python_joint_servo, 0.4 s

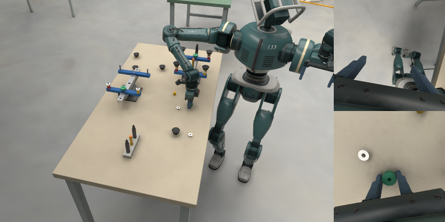R joints 101 63 -122 122 82 -68 -44, 367 -270 15, 0 0 -100, -97 -23 0, 34. L joints 3 123 30 120 -45 98 -139, 289 300 344, 0 0 -100, 0 -100 0, 110. Torso joints 404. Base. Camera 1501 198 1065, -65 -36 -67, -49 87 1
right.servo_j([1.755, 1.098, -2.133, 2.121, 1.427, -1.185, -0.776])
right.gripper.move(0.034)
left.servo_j([0.059, 2.148, 0.518, 2.091, -0.781, 1.704, -2.425])
left.gripper.move(0.110)
torso.move(0.404)
base.move(0.000, 0.000, 0.000)

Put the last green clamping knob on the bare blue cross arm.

right.servo_j([1.772, 1.120, -2.126, 2.130, 1.442, -1.204, -0.801])
right.gripper.move(0.000)
left.servo_j([0.060, 2.148, 0.518, 2.091, -0.781, 1.704, -2.425])
